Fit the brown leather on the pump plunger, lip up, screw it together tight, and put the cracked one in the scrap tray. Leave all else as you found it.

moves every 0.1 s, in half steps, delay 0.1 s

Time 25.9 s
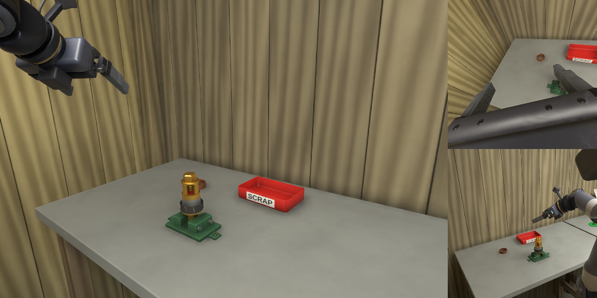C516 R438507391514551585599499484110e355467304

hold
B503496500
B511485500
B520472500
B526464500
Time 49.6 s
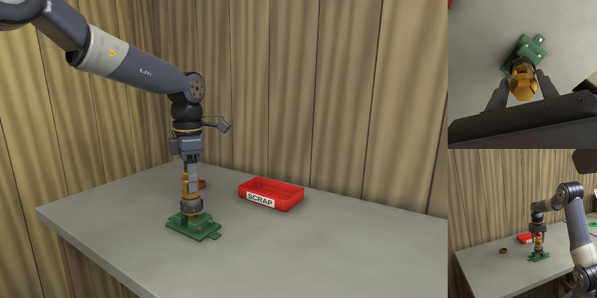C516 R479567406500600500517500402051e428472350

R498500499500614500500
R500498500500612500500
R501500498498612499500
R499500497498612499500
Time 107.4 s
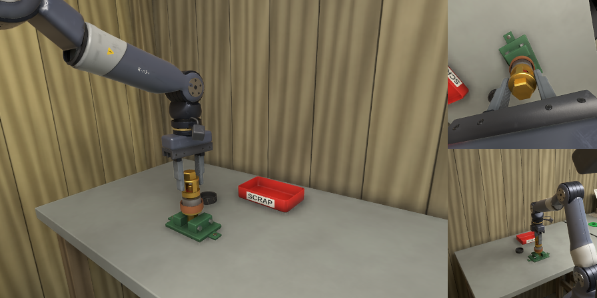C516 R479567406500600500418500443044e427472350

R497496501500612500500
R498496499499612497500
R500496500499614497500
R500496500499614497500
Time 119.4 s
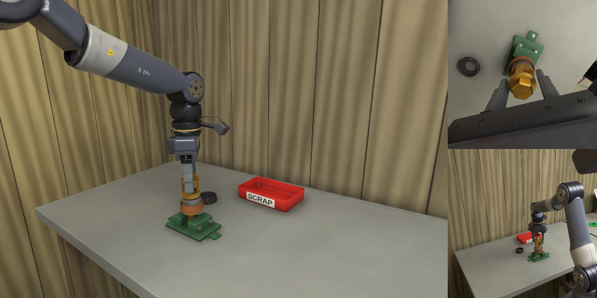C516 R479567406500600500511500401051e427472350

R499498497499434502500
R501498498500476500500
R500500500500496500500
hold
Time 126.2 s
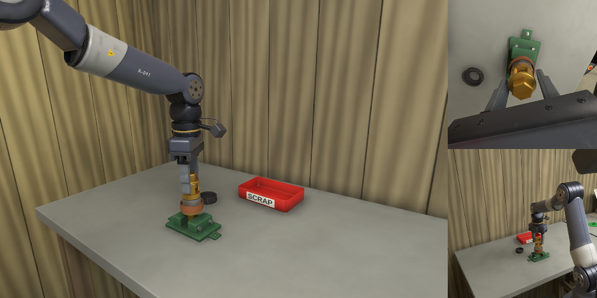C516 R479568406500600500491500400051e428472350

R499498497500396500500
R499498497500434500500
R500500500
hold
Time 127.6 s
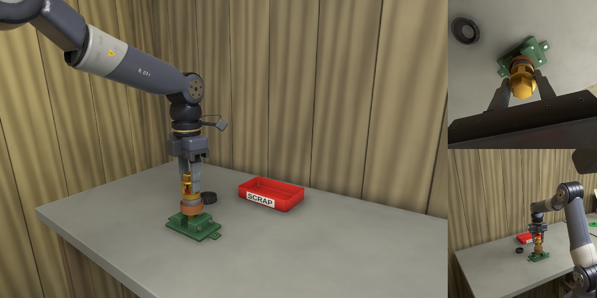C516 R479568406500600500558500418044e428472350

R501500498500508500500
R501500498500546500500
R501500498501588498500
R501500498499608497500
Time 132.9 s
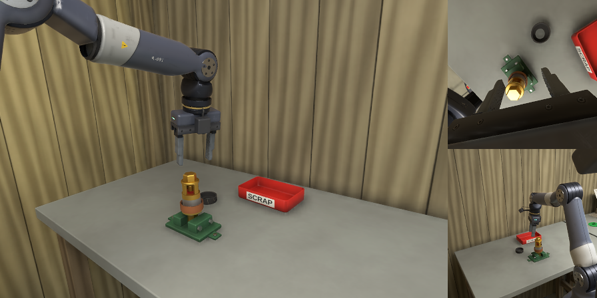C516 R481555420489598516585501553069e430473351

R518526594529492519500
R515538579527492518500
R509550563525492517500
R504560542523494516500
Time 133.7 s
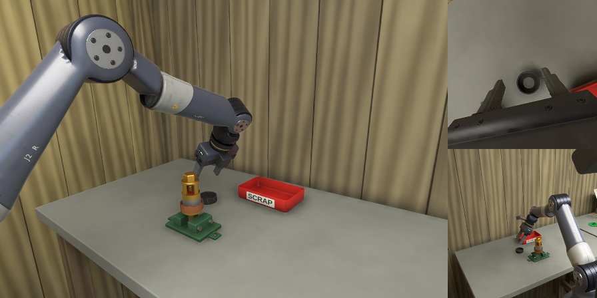C516 R484576444462581545578501563069e450492366

R497538501512496508500
R496516498506498505500
hold
R499498497
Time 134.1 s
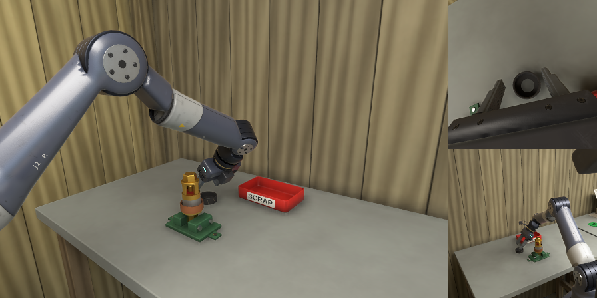C516 R484583445456575550576501565069e455497367

hold
R498500499
R498504499
R500512500501502498500
R501524498
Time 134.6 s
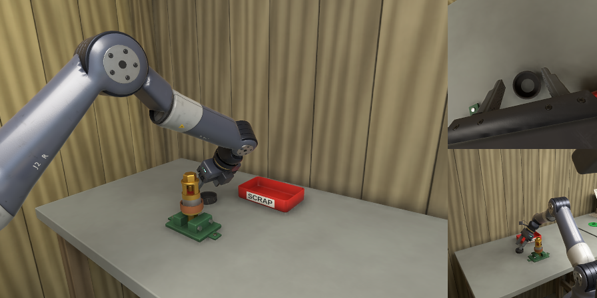C516 R484584445457575550576501565069e455497368

R503532499499500497500
R503526499
R500516500
R500508500
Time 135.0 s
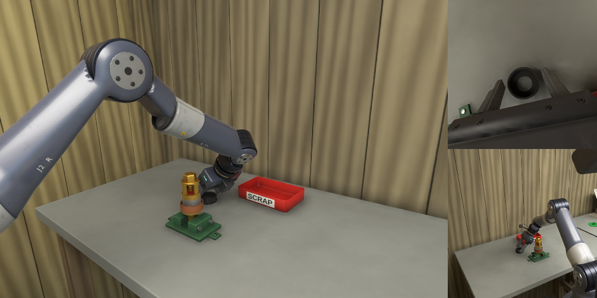C516 R485590445458576550576500565069e456500369

hold
R499498497
R499498497500500500481
hold
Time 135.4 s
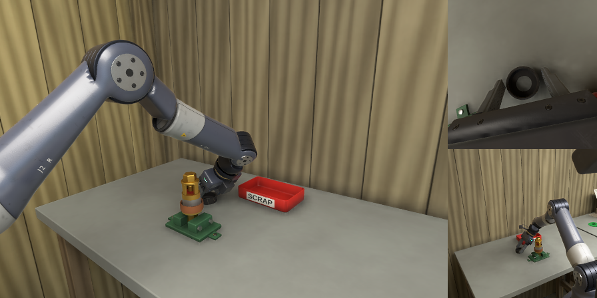C516 R485591445458576550576500565069e457500369

hold
hold
hold
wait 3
R498488499500504500500
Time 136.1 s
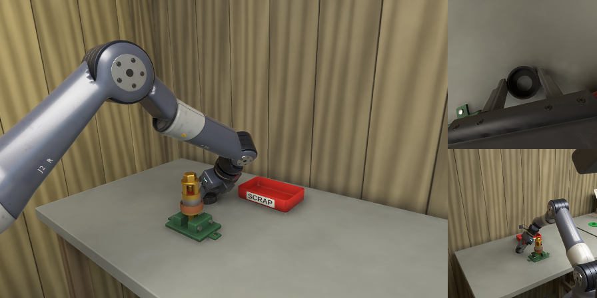C516 R485591445458576550576500565057e457500369

R500476500500512500500
R506464501501522498500
R513458500501530498500
R524454501500536500500
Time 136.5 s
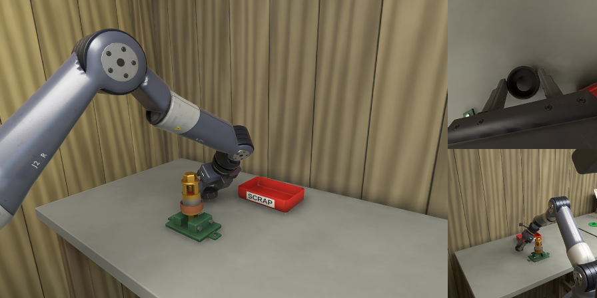C516 R486586445464576555583499555057e454496367

R533458501500538500500
R544468502500538500500
R548480501500538500500
R554488500501538498500
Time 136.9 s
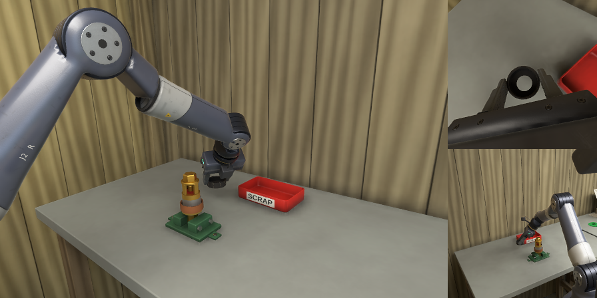C516 R494578446480576562595500530057e450490363

R555494498501538498500
R556498499500538500500
R555498501500536500500
R555500498498536499500
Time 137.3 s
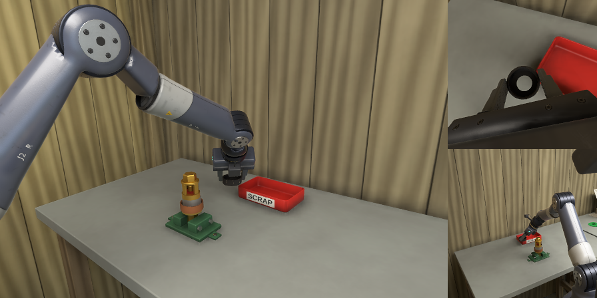C516 R506577446499576565600500502057e451489362

R555500498499538497500
R555498498501538498500
R555498498500538500500
R555498496500538500500
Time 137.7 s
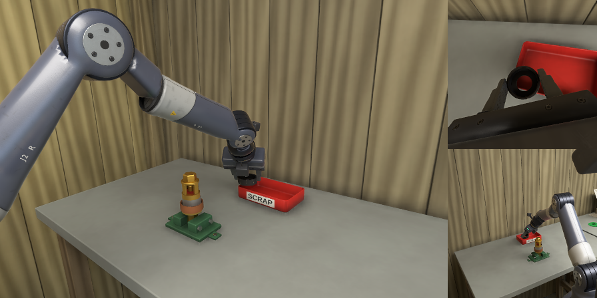C516 R518577446517576563597500474057e452491362

R555498496499538497500
R554498495499538497500
R549498495500536500500
R536500495500528500500
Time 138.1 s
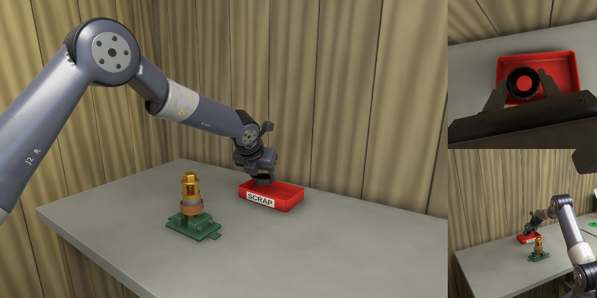C516 R530577446534576556586499449057e453493364

R522502495500518500500
hold
R504498497
hold
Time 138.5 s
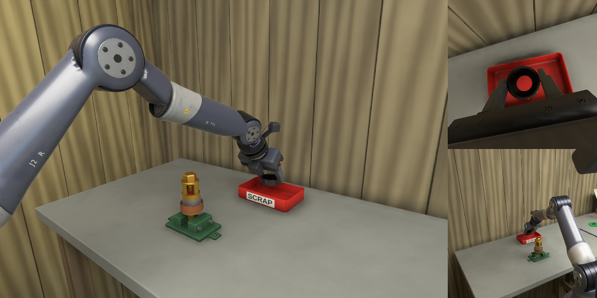C516 R534578445540576552580500439057e454495366

hold
R498508499
R496520498
R499536497
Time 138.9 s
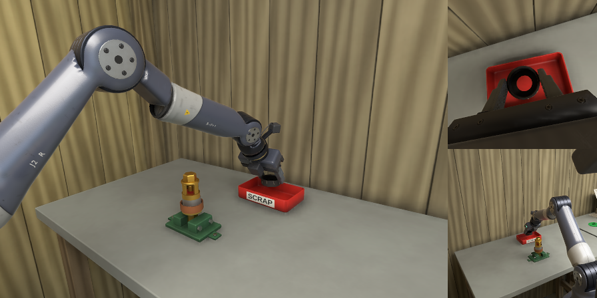C516 R535579445540576552580500439057e454495366

R499544497
R499538497
R498528499
R498520499
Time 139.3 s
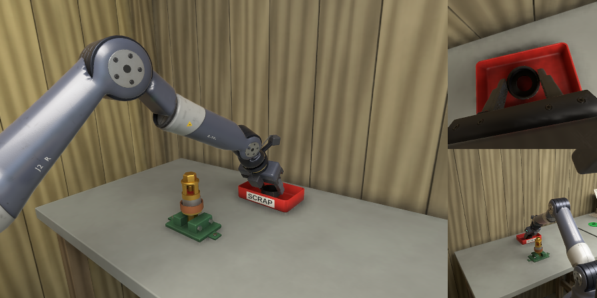C516 R535588445540576552580500440057e456499368

R498512499
R499504497
R499502497
hold
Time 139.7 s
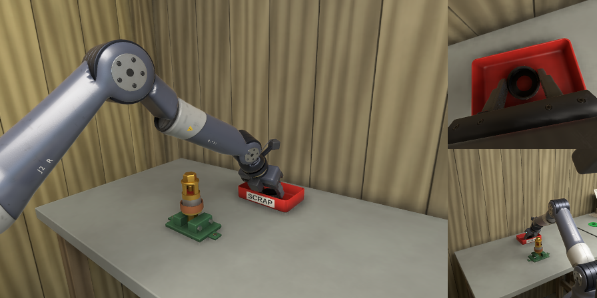C516 R535590445540576552580500439057e457500368

hold
R499502497498500499510
R499502497498500499506
hold
hold
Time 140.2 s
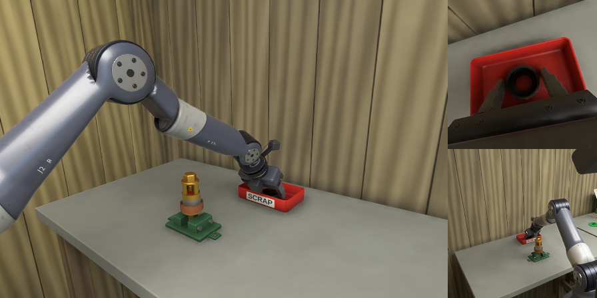C516 R535590445540576552580499439064e457500369

R498490499
R498478499
R498462499
R499448497
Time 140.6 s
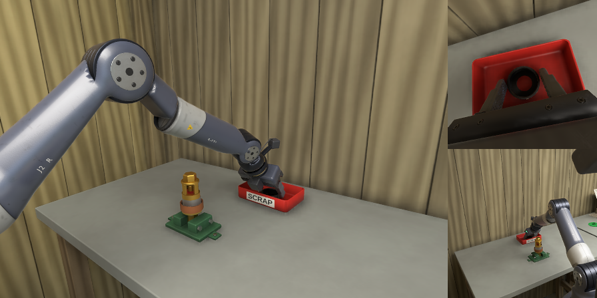C516 R535589445540576552580499439063e457500368

R498438495500500500517
R494434490
R486430482
R480426472
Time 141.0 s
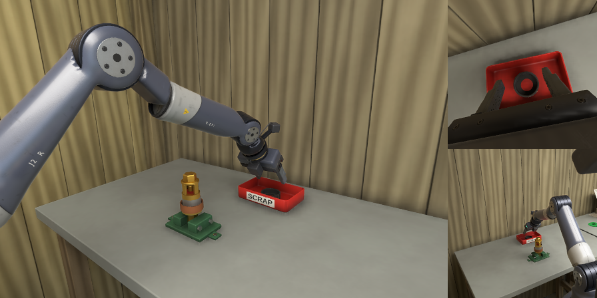C516 R534576444540576551580499439076e453494365

R478434472
R482452478
R490476488
R496490494
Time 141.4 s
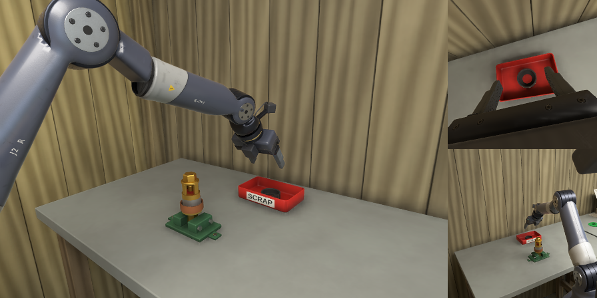C516 R530563439540576552580499439080e447486359

hold
R498498499
hold
hold
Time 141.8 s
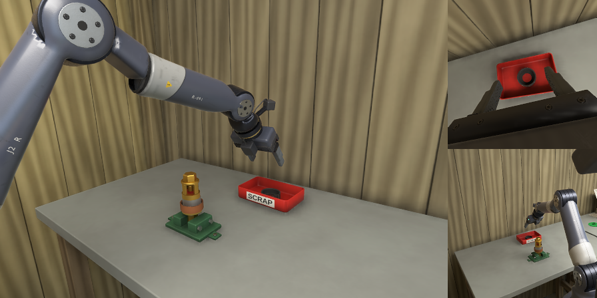C516 R530562438540576551580499439080e446485359

hold
hold
hold
hold
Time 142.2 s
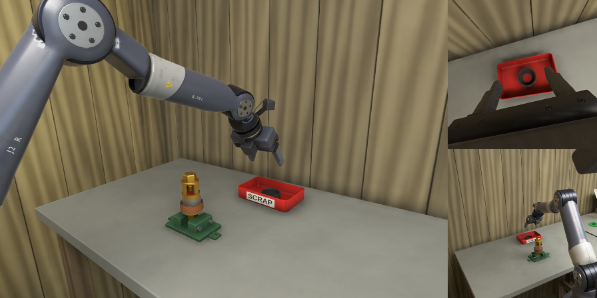C516 R530562439540576551580499439080e446485359

hold
hold
hold
hold
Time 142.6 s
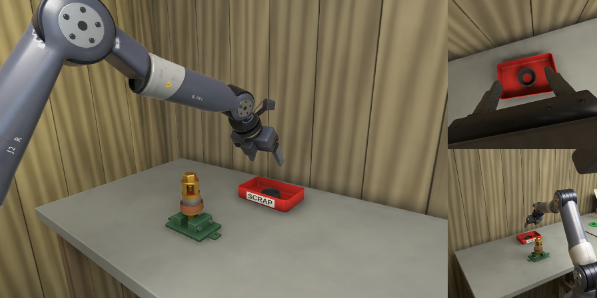C516 R530562439540576552580499439080e446485359

done
